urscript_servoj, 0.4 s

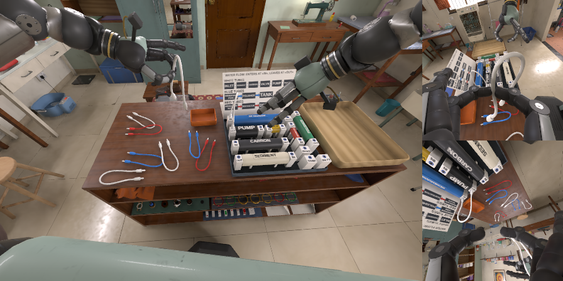R joints 105 57 -80 110 -69 23 2, 542 -141 1180, 21 57 -79, -90 42 7, 24, tips 0 -21 129, 23 102 129, 0 20 131, -23 103 129. L joints 105 67 -85 106 -44 40 153, 558 152 1252, 19 -87 -46, -96 -7 -26, 2, tips 0 12 129, 23 -78 145, 0 -8 131, -23 -89 140. Torso joints 752. Base. Head 6 50. Camera 131 8 1474, 63 6 -77, 10 -100 0
servoj([1.8389, 0.9924, -1.3996, 1.9277, -1.2116, 0.4093, 0.0272]) # right
rq_move(207) # right
set_thumb([0.000, -0.021, 0.129]) # right
set_index([0.023, 0.102, 0.129]) # right
set_middle([0.000, 0.020, 0.131]) # right
set_ring([-0.023, 0.103, 0.129]) # right
servoj([1.8309, 1.1679, -1.4831, 1.8506, -0.7649, 0.6981, 2.6772]) # left
rq_move(251) # left
set_thumb([0.000, 0.012, 0.129]) # left
set_index([0.023, -0.078, 0.145]) # left
set_middle([0.000, -0.008, 0.131]) # left
set_ring([-0.023, -0.089, 0.140]) # left
set_torso([0.752])
set_base([0.000, 0.000, 0.0000])
set_head([0.0975, 0.8811])

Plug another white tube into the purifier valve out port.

servoj([1.8193, 0.8842, -1.3393, 2.0886, -1.1700, 0.1984, 0.4423]) # right
rq_move(208) # right
set_thumb([0.000, -0.022, 0.130]) # right
servoj([1.7502, 1.0240, -1.4848, 1.6579, -0.6866, 0.9738, 2.6938]) # left
rq_move(255) # left
set_thumb([0.000, 0.003, 0.124]) # left
set_middle([0.000, 0.006, 0.123]) # left
set_ring([-0.023, -0.090, 0.140]) # left
set_base([0.000, 0.000, 0.0003])
